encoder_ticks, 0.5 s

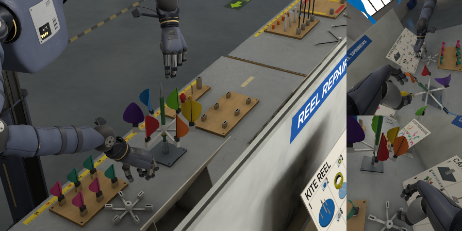R joints 53 55 -91 106 50 -31 27, 455 -170 114, -9 7 -99, 77 63 -3, 33, tips 15 23 124, 24 70 125, 6 70 125, -10 40 66, -21 39 59. L joints 85 58 -94 119 86 -46 2, 457 126 318, -5 -5 -100, -51 86 -2, 33, tips 15 -23 124, 24 -71 125, 7 -71 126, -10 -41 63, -22 -40 58. Torso joints 784. Base. Camera 983 -1290 1139, -29 78 -55, 95 31 -5
2656,2678,1009,3249,2612,1690,2352,33,15,23,124,24,70,125,6,70,125,-10,40,66,-21,39,59,3011,2706,977,3399,3024,1528,2073,33,15,-23,124,24,-71,125,7,-71,126,-10,-41,63,-22,-40,58,784,0,0,2048

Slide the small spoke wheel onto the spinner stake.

2463,2706,1107,3278,2263,1660,2606,33,15,22,124,24,71,125,6,71,125,-10,41,65,-21,39,59,2927,2735,1040,3132,3369,1439,1715,33,15,-22,124,24,-71,125,7,-70,126,-10,-41,65,-21,-40,59,785,0,0,2048
